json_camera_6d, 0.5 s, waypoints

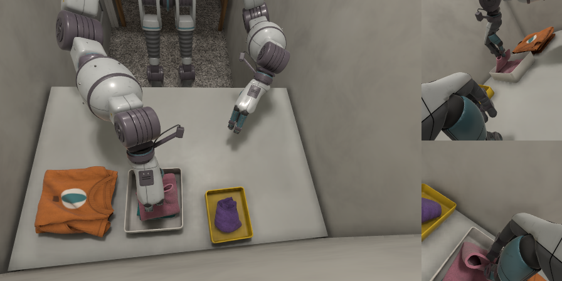R -166 158 682, -14 38 91, 12 92 -36, 0, tips 22 48 152, 29 69 154, 5 67 153. L 93 -67 835, -23 61 76, 36 -67 65, 29, tips 22 -33 153, 30 -83 154, 6 -83 154. Base. Camera 822, 13 -41 -90
{"right": {"position": [-0.166, 0.158, 0.682], "rotation": [0.983, -0.053, 0.177, 0.115, 0.924, -0.363], "gripper": 0.000, "thumb": [0.022, 0.048, 0.152], "index": [0.029, 0.069, 0.154], "middle": [0.005, 0.067, 0.153]}, "left": {"position": [0.093, -0.067, 0.835], "rotation": [-0.904, -0.422, 0.071, 0.363, -0.670, 0.647], "gripper": 0.029, "thumb": [0.022, -0.033, 0.153], "index": [0.030, -0.083, 0.154], "middle": [0.006, -0.083, 0.154]}, "base": [0.000, 0.000, 0.000]}

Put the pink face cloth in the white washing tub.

{"right": {"position": [-0.170, 0.132, 0.711], "rotation": [0.986, -0.027, 0.165, 0.111, 0.847, -0.520], "gripper": 0.000, "thumb": [0.024, 0.071, 0.143], "index": [0.029, 0.051, 0.147], "middle": [0.006, 0.061, 0.150]}, "left": {"position": [0.093, -0.067, 0.835], "rotation": [-0.904, -0.421, 0.071, 0.363, -0.670, 0.647], "gripper": 0.029, "thumb": [0.022, -0.033, 0.153], "index": [0.030, -0.083, 0.154], "middle": [0.006, -0.084, 0.154]}, "base": [0.000, 0.000, 0.000]}
